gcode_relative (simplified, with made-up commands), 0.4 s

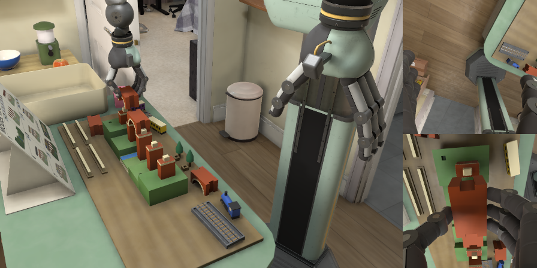R 364 -433 204, -1 1 -100, -94 34 1, 36, tips 0 -28 144, 23 26 146, 0 26 147, -23 26 147. L 562 252 444, 0 0 -100, 0 -100 0, 126, tips 0 76 145, 23 -74 147, 0 -74 147, -23 -74 147. Base. Camera 1055 432 729, -66 -54 -53, -65 76 2

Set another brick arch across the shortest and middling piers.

T1 G91 G1 X0.2 Y-0.4 Z-13.4 A0.1 B0.1 C0.3 S21.8
